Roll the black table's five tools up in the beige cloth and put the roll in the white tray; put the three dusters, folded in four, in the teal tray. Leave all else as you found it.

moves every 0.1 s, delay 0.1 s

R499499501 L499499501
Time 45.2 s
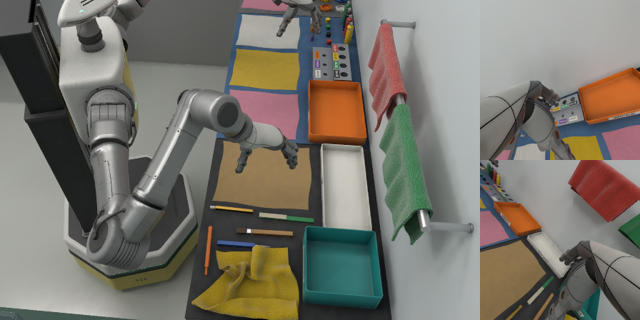C550 R518706415500600500597500523103t509490633i525612635m507613635r489613631e439708362 L550706548500600500403500477104t509510633i525388635m506387635r489387631e471665611

R499497501 L499497501
R499491501e500492500 L498492500e501494499
R498484501e500485500 L498485500e501486499
R498477501e500479500 L498478501e501480499
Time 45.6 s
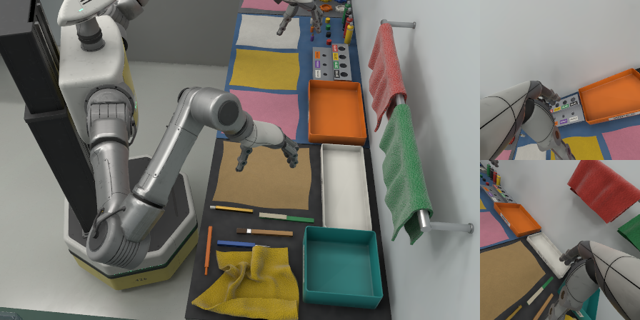C550 R518703415500600500597500523103t509490633i525612635m507613635r489613631e439704362 L550702547500600500403500477104t509510633i525388635m506387635r489387631e471662610

R498473500e501475501 L499473501e501478498
R499472500e501473501 L499471501e501477497
R499475501e500476500 L499475501e501479498
R499478501e500478500 L499478501e501480499
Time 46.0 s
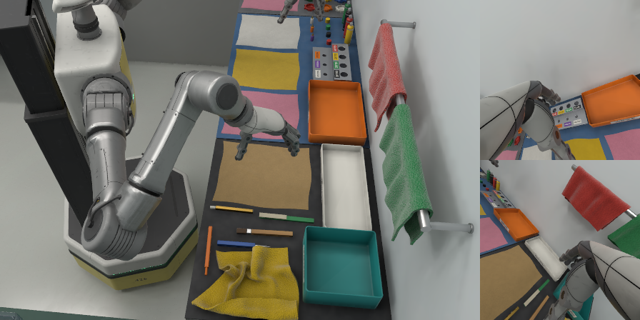C550 R518692415500600500597500523103t509490633i525612635m507613635r489613631e440694363 L550691548500600500403500477104t509510633i525388635m506387635r489387631e471652610

R499479501e500479500 L499480501e502481499
R498479501e500479500 L498480501e502481499
R498478501e500478500 L498478501e501480499
R499478500e500478500 L499478501e501480498
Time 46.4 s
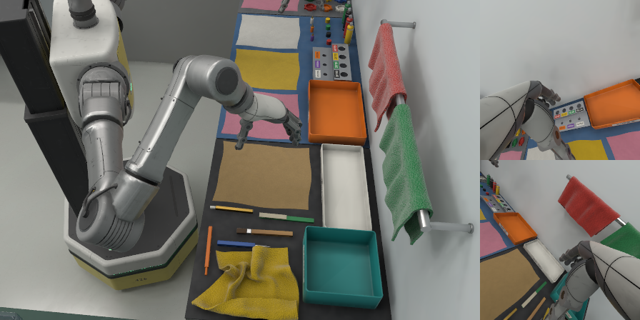C550 R518683415500600500597500523103t509490633i525612635m507613635r489613631e440685363 L550683548500600500403500477104t509510633i525388635m506387635r489387631e471643610

R499479500e500479500 L499479500e502481498
R498479501e500479500 L499480500e502481499
R498481501e499480500 L498482501e502481500
R499487501e499485499 L498487501e502485500
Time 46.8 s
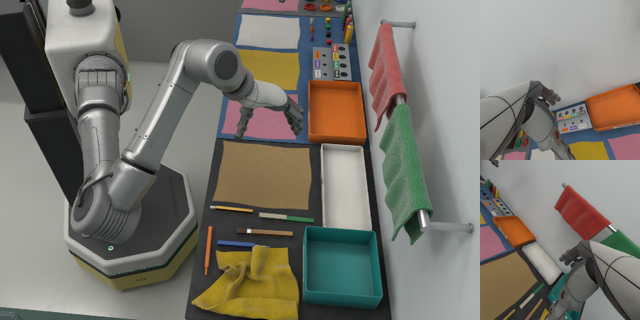C550 R518675415500600500597500523103t509490633i525612635m507613635r489613631e439677362 L550675548500600500403500477104t509510633i525388635m506387635r489387631e471635610

R499494501
hold
hold
hold
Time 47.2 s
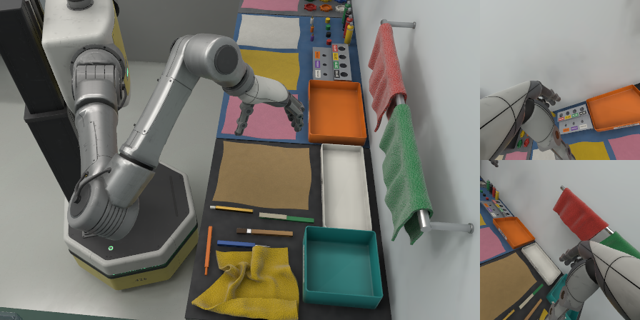C550 R518674415500600500597500523103t509490633i525612635m507613635r489613631e439675362 L550674547500600500403500477104t509510633i525388635m506387635r489387631e471633610

hold
B500499499
B497493495
B492482487
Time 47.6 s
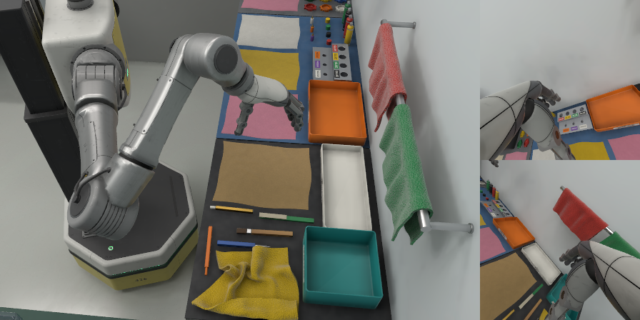C550 R517673414500600500597500522103t509490633i525612635m507613635r489613631e438675361 L550674546500600500403500478104t509510633i525388635m506387635r489387631e472633609

B487470478
B483459470
B479451464
B476445459
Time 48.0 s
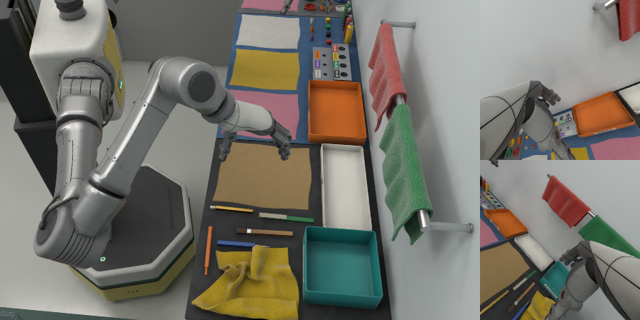C550 R505673386500600500599500514103t509490633i525612635m507613635r489613631e422675340 L549673515500600500401500486104t509510633i525388635m506387635r489387631e476633584

B474442456
B473441456
B475443458
B477447461
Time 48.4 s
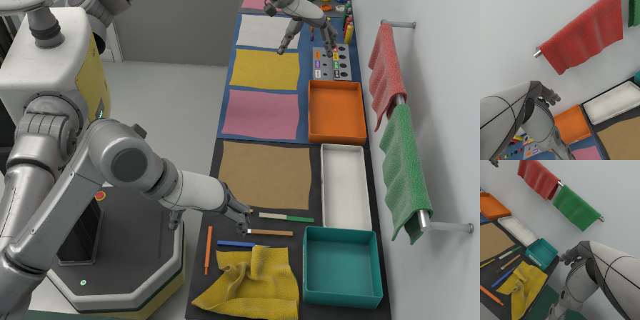C550 R482674345500600501600500501103t509490633i525612635m507613635r489613631e395675310 L542673467500600500400500499104t509510633i525388635m506387635r489387631e479633546

B480455466
B484464473
B490475481
B495488490
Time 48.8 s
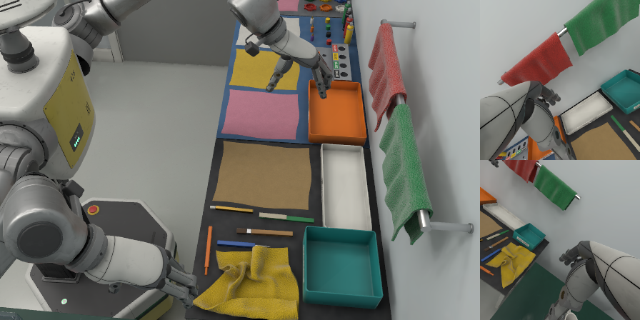C550 R465674320500600501600500493103t509490633i525612635m507613635r489613631e375675293 L535673437500600501400500507104t509510633i525388635m506387635r489387631e479633522

L501500504
hold
hold
hold
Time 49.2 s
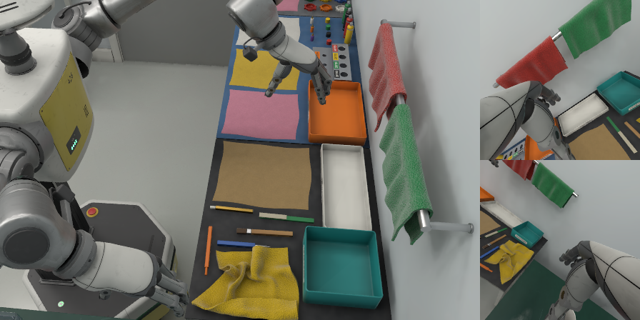C550 R465673321500600500600500493103t509490633i525612635m507613635r489613631e374675293 L535674437500600500400500507104t509510633i525388635m506387635r489387631e479633520

hold
hold
hold
hold
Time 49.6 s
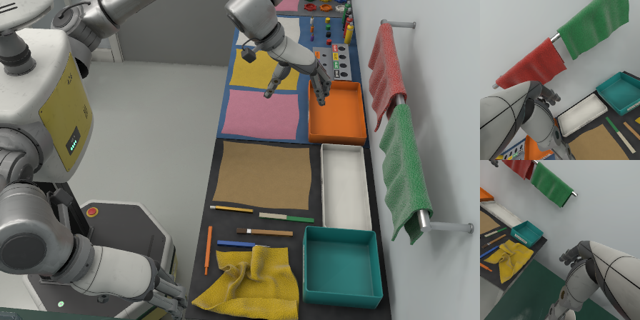C550 R464673319500600500600500493103t509490633i525612635m507613635r489613631e374675293 L535673436500600500400500507104t509510633i525388635m506387635r489387631e479633520

R499499501i499500500m500497500 L499499501
Ri497500500m499479497r499486501
Ri494500500m499449481r499458493
Ri493500499m500441454r500435464
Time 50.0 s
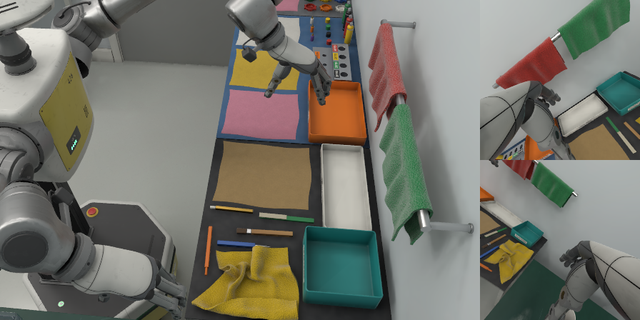C550 R465674319500600500600500493094t509490633i522612635m506588631r488596632e374675293 L535673436500600500400500507104t509510633i525388635m506387635r489387631e479633520

Rm501459451r501448445
Rm501485465r502474453
Rm501497487
Rm500499496r501499493
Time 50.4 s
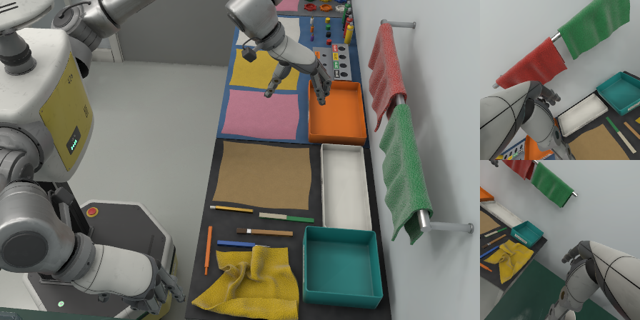C550 R465673320500600500600500493074t509490633i517612634m506548582r489543578e374675293 L535673436500600500400500507104t509510633i525388635m506387635r489387631e479633520

Rr500500495
hold
hold
hold
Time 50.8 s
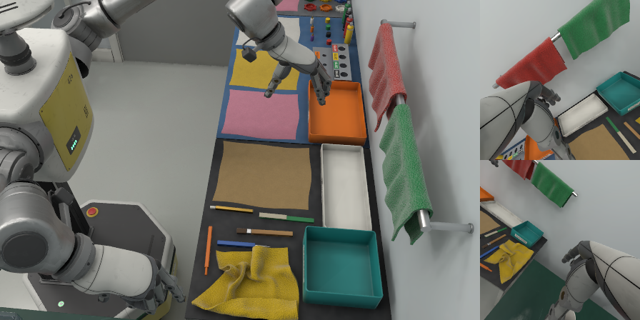C550 R465674319500600500600500493073t509490633i517612634m506547580r489543572e374675293 L535673436500600500400500507104t509510633i525388635m506387635r489387631e479633520

hold
Re505502500
Re508508499
Re511510499
R499500502t501505501i500492502 L499500502t500497501i500503501m500503500r500503500
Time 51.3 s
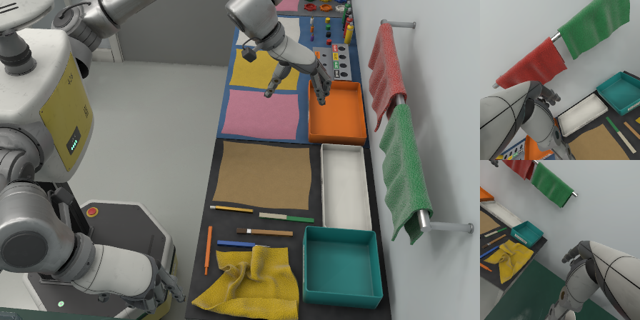C550 R465673319500600500600500493073t509490633i517612634m506547580r489543572e377678292 L535673436500600500400500507104t509510633i525388635m506387635r489387631e479633520

R501502505500498500500t501508501i499488502e506503500 L499502504t501494501i500506501m500506500r500506500
R504505510500495500500t502510500i500486501 L499504509500501500500t501491500i500509500m500509500r500509500
R510512517500491500500t502510500i500488499 L500508516500502500500t502490500i500510500m500510500r500510500
R515518524500487500500t502510499i500490495 L501513522500502500500t502491499i500509499m500511500r500511500
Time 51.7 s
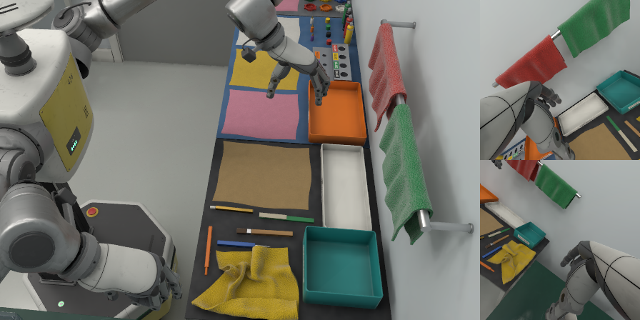C550 R467677323500600500600500500054t510501634i517597635m506547580r489543572e379679292 L535675439500600501400500509087t510500634i525398636m506396635r489396631e478634523

R519522529500484500500t502510496i500491492 L501517525500503500500t502491500i500510500m500511500r500511500
R521524531500483499500t502510493i499491490 L501518527500503500500t502490500i500510500m500511500r500511500
R521525532500482499500t502510490i500491492 L502518528499503500500t502489500i500511500m500511500r500511500
R520525532501482499500t502510492i500490496 L502518528499503500500t502489500i500511500m500511500r500511500
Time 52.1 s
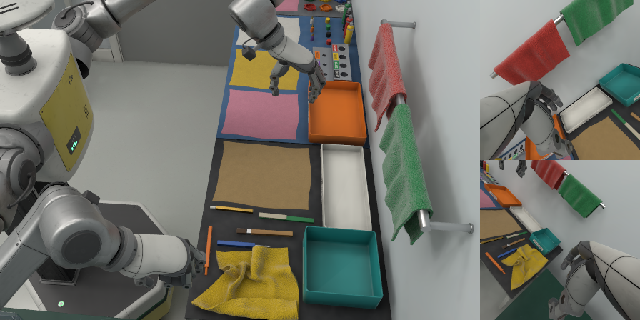C550 R476687335499600499597501524034t513514627i516584625m506547580r489543572e382674293 L536683450500600500401500513062t512489634i525410636m506410635r489410631e478639535

R520524532501482499500t502510495i501490499e514482502 L501518528500503500500t500498500i500501500m500501500r500505500
R520524531501482499500t502509498e520487502 L501518527500503500500t501488499i500506499m500503499r500505500
R521525531501482498500i501495500e530506501 L501518527500503501500t500501500i500502500m500502500r500502500
R522526531501483498500t501504500i501496500e541530501 L502519528500503501500t500497500i500504500m500505500r500502500
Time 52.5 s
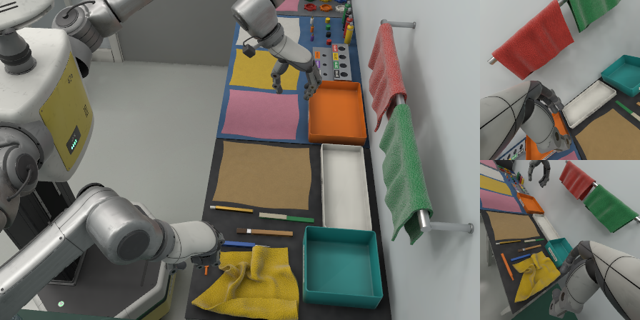C550 R485698348499600499587501549019t515525622i517574624m506547580r489543572e390669293 L537691461500600500402500518046t514479633i525418635m506416635r489417631e475644545

R522525532501483499500t500503500 L502518528500503500500t500494500i500504500m500502500
R521525532501482499500t501503500i500498500 L501518528500503500500t500501500i500501500
R520524533501482499500t500501500 L501518527500503500500t500499500i500502500m500501500
R521524533500482499500t500504499i500495498m500500499r500500498 L501518528500503500500t500503500i500499500
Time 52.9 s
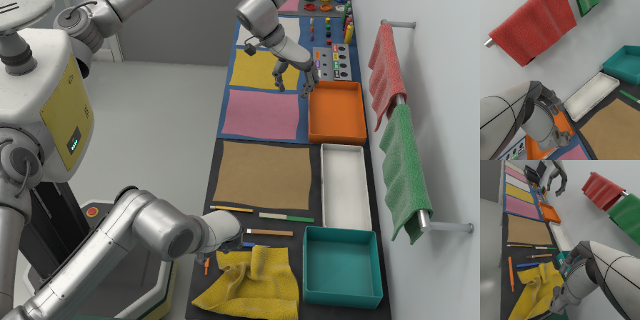C550 R495709361499600500572500570014t516528622i518571624m506547580r489543572e409685296 L538699473500600500402500522044t514479634i525420635m506418635r489418631e471650555

R521525532500482499500t500502500i500499500m500501500r500500499 L501518528500503500500
R521525532500483500500t500503499i500497499 L501518528499503500500
R520524531500483500500t500501501i500502501r500500501 L501518527499503500500
R520524531500482499500 L501518527500503500500
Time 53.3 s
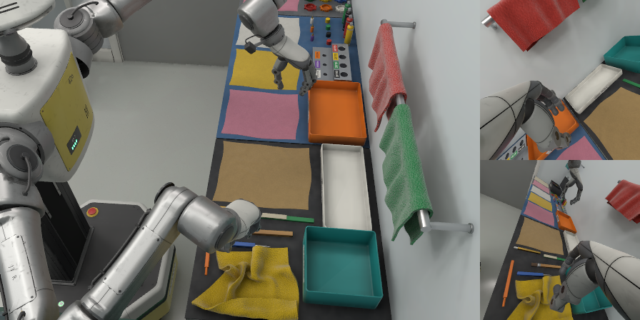C550 R504720375499600500551501586011t516531622i518569623m507547580r489543571e426697304 L539708484500600500404500527044t514480634i525419635m506419635r489418631e467655564

R520524531500482499500 L501518527500503500500
R521525531500483499500 L502518527500503500500
R521525531500483499500 L502518527500503500500
R520524530500483499500 L501518526500503500500
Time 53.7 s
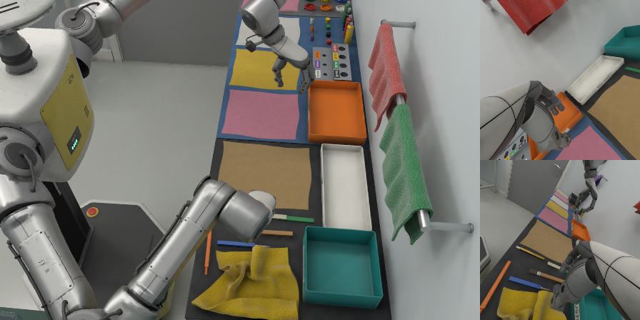C550 R513731388499600500527500596012t516531623i518571624m507547580r489543571e441705315 L541716496500600500405500531044t514480634i525419635m506419635r489418631e462660571

R518524528500485499500 L501517524500503500500
R514525523500488499500 L501514520500502500500
R509526514500492499500 L500510513e496505505
R504527506500495499500 L499507506500501500500e499503502
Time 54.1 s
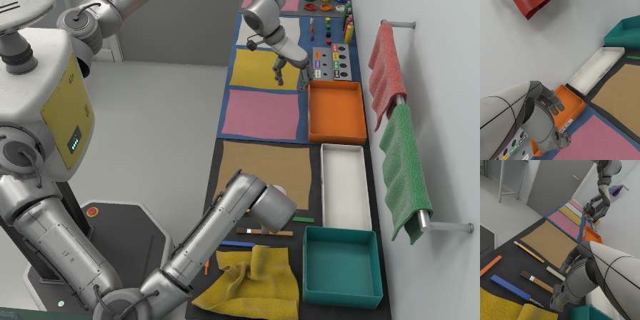C550 R520742398500600500509500600012t516531623i518571624m507547580r489543571e450711326 L542722504500600500406500534044t514480634i525419635m506419635r489418631e458663576

R501525501 L499505501e502503499
R499520500 L499504499e503504498
R499513500 L499502499e502501498
R499507500 Le502500498
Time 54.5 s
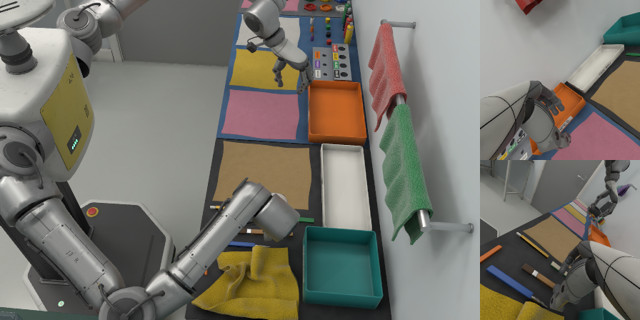C550 R521751398500600500507500600012t516531623i518571624m507547580r489543571e449715327 L541725505500600500406500535044t514480634i525419635m506419635r489418631e458663576

hold
hold
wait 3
R498498499 L498499499
hold
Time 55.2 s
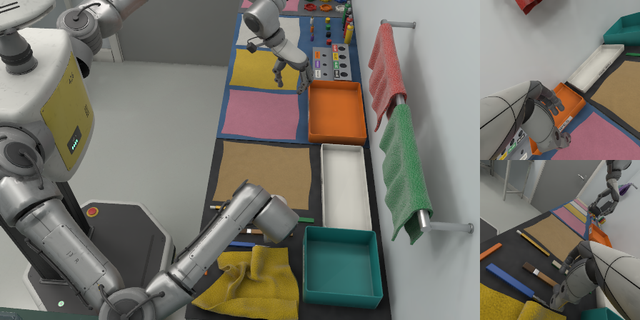C550 R521752398500600500507500600012t516531623i518571624m507547580r489543571e449715327 L541724504500600500406500535044t514480634i525419635m506419635r489418631e458663576

R498498499 L498498499
hold
hold
R499501500
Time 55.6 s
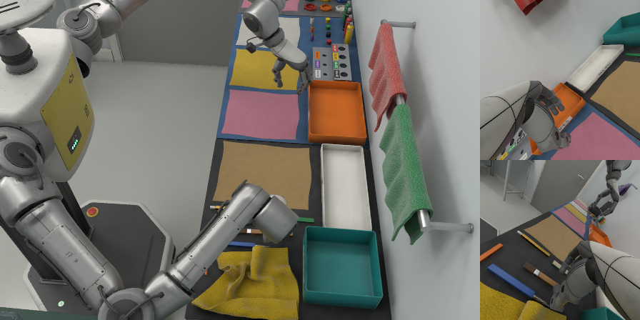C550 R520751398500600500507500600012t516531623i518571624m507547580r489543571e449715327 L541724504500600500406500535044t514480634i525419635m506419635r489418631e458663576

R499503500
R498507501
R498511502
R498514503
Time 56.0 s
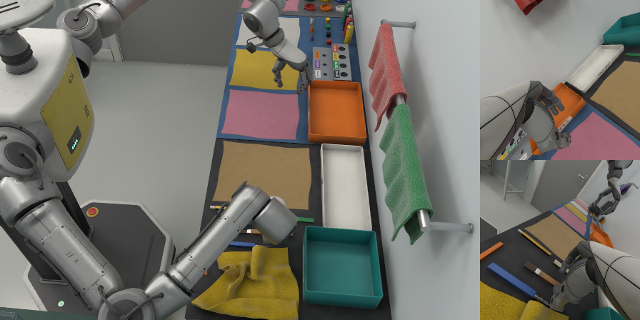C550 R520754398500600500507500600012t516531623i518571624m507547580r489543571e449716327 L541724504500600500406500535044t514480634i525419635m506419635r489418631e458663576

R498514502500500501500
R499512501
R499509501
R499506500
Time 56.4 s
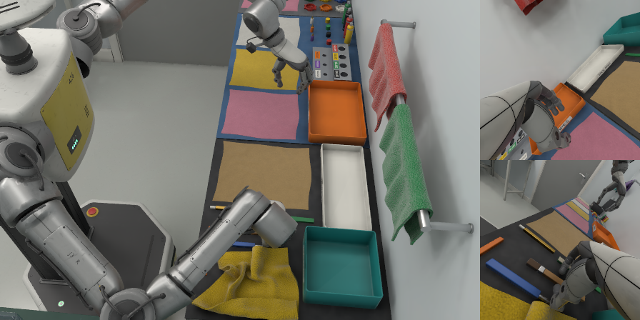C550 R520760399499600500507500600012t516531623i518571624m507547580r489543571e448720328 L541724504500600500406500535044t514480634i525419635m506419635r489418631e458663576

R499504500
R499503500
hold
hold
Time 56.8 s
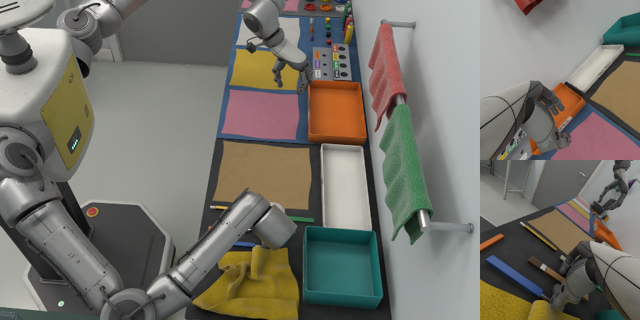C550 R520761399499600500507500600012t516531623i518571624m507547580r489543571e448720329 L541724504500600500406500535044t514480634i525419635m506419635r489418631e458663576

R499501500
Rt500499499
Ri499500500
R499501499
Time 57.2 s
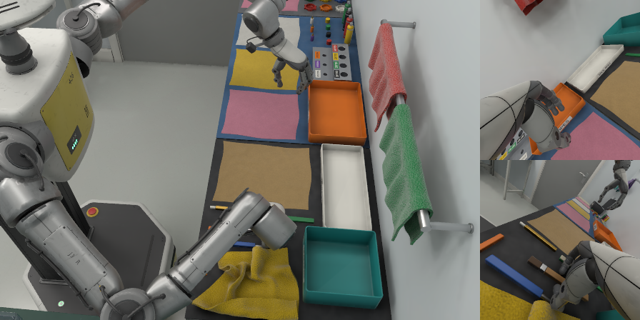C550 R520762399499600500507500600012t516530622i518571623m507547580r489543571e448720329 L541724504500600500406500535044t514480634i525419635m506419635r489418631e458663576

hold
R499501499
Rt500501501i500499501
Rt500504501i500496501
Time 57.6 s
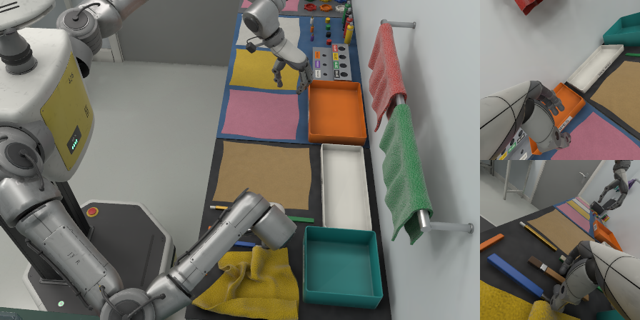C550 R520762399499600500507500600012t516530622i518571623m507547580r489543571e448720329 L541724504500600500406500535044t514480634i525419635m506419635r489418631e458663576

hold
Rt501505500i501495500
Rt501506500i501495500
Rt501506500i501495500
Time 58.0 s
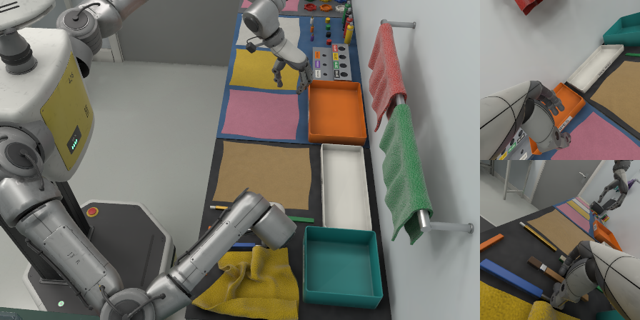C550 R520762399499600500507500600005t517536623i519566623m507547580r489543571e448720329 L541724504500600500406500535044t514480634i525419635m506419635r489418631e458663576

Rt501506500i500495501
Rt500501499i499500500
Rt500504498i500498498m500500499r500500499
Rt501505498i501496498m500500496r500500497
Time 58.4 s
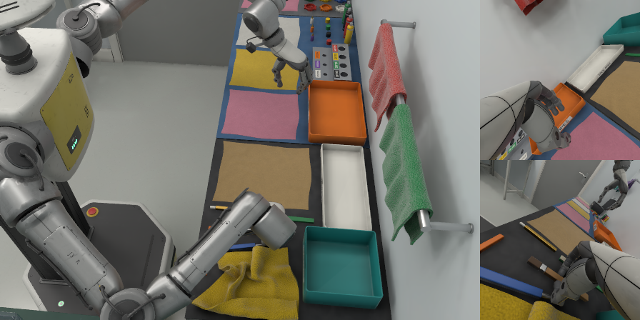C550 R520762399499600500507500600002t518538622i519565623m507547580r489543571e448720329 L541724504500600500406500535044t514480634i525419635m506419635r489418631e458663576

hold
Rm500500497r500500497
Rm500500497r500500497
Rm500500497r500500497
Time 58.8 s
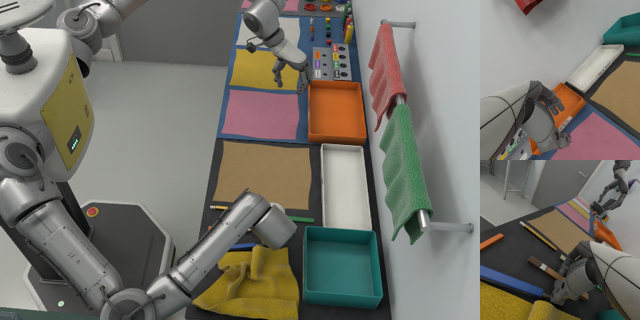C550 R520762399499600500507500600001t518539622i519564623m507548576r489543567e448720329 L541724504500600500406500535044t514480634i525419635m506419635r489418631e458663576

Rm500500497r500500497
Rm500500497r500501497
R499497499
R498493499m500500497r500501498
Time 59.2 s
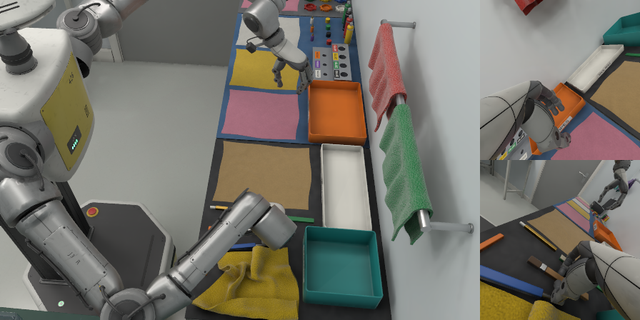C550 R520762399499600500507500600001t518539622i519564623m507548572r489544564e448720329 L541724504500600500406500535044t514480634i525419635m506419635r489418631e458663576

R499490500
R499489500r500501499
R499490500
R499490500
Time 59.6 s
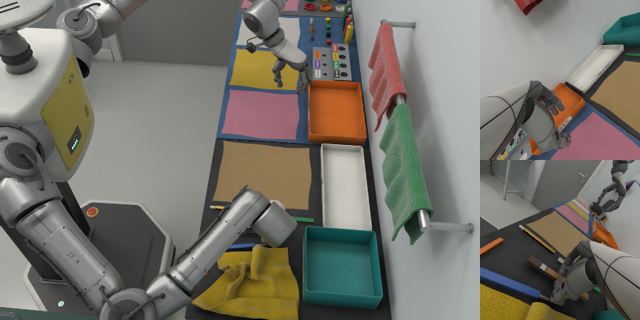C550 R520758399499600500507500600001t518539622i519564624m507548570r489545562e448719328 L541724504500600500406500535044t514480634i525419635m506419635r489418631e458663576

R499490499
R499490499
hold
hold
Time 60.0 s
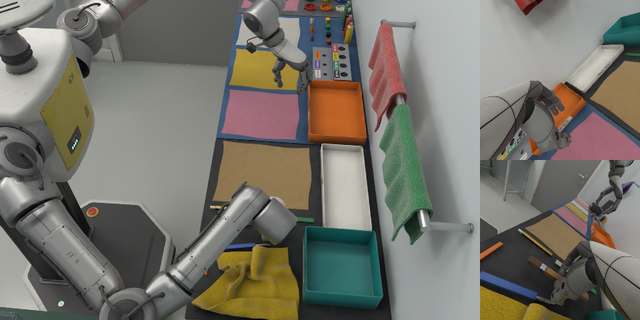C550 R520754399499600500507500600001t518539622i519564624m507548570r489545562e449717328 L541724504500600500406500535044t514480634i525419635m506419635r489418631e458663576

hold
hold
R500497501500501500500
R501496503500503500500
R502492506500506499500
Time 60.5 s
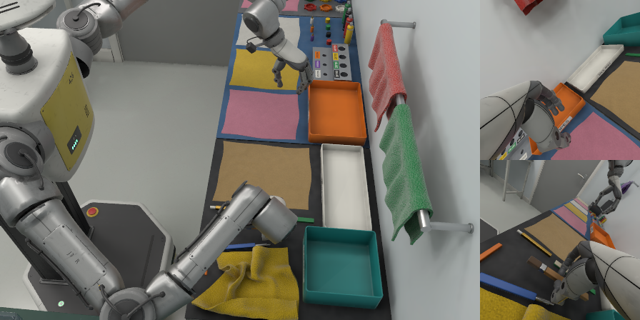C550 R520754400499600500509500600001t518539622i519564624m507548570r489545562e449717328 L541724504500600500406500535044t514480634i525419635m506419635r489418631e458663576

R503489509500509499500
R504487512501512500500
R504488514501513500500
R504492515500515499500
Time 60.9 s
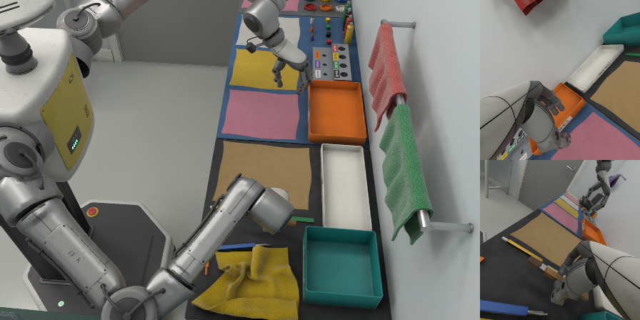C550 R522750404499600500522500597001t518539622i519564624m507548570r489545562e450717328 L541724504500600500406500535044t514480634i525419635m506419635r489418631e458663576

R504496516500516499500
R504499517500517500500
R504501518500517500500
R504501518500517499500
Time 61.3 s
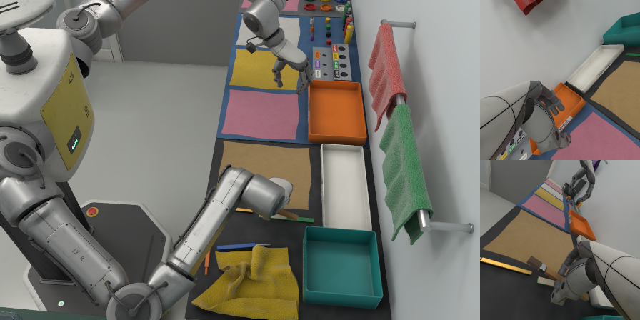C550 R524749412499600500548500588001t518539622i519564624m507548570r489545562e451719332 L541724504500600500406500535044t514480634i525419635m506419635r489418631e458663576

R503501518500517499500
R503501517500517499500
R504501517500518499500
R504501518500518499500
